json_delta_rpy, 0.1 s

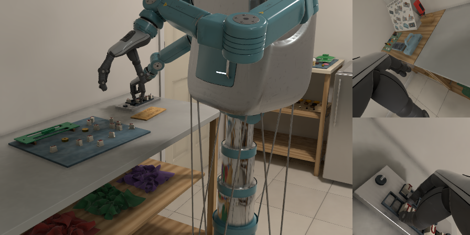R 44 -696 887, 1 -1 -100, 44 -90 1, 7, tips 15 31 124, 16 61 126, 6 45 62. L 469 56 1169, 0 0 -100, -100 0 0, 96, tips 15 12 123, 21 -106 124, 4 -106 125. Base. Camera 915 1009 1406, -51 -80 -31, -84 54 0

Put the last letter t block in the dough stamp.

{"right": {"grip": 0.09, "thumb": {"thumb_x": 0.1, "thumb_y": -1.1, "thumb_z": 0.0}, "index": {"index_x": 0.1, "index_y": 0.9, "index_z": 0.1}}}
